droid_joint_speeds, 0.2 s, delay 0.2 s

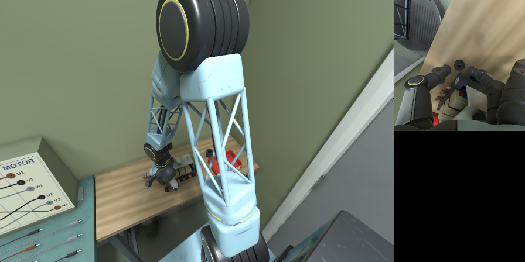R joints 14 19 17 142 -16 21 -2, 457 9 897, 1 0 -100, 95 32 1, 38, tips 0 -32 175, 30 122 159, 0 29 178, -30 125 156. Torso joints 488. Camera 8 153 1648, 61 -44 -66, -59 -81 0

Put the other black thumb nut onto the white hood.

[-0.10, 0.10, -0.10, 0.01, -0.07, -0.11, 0.10, 0.75, 0.000, 0.000, 0.000, 0.000, 0.000, 0.000, 0.000, 0.000, 0.000, 0.000, 0.000, 0.000, 0.000]
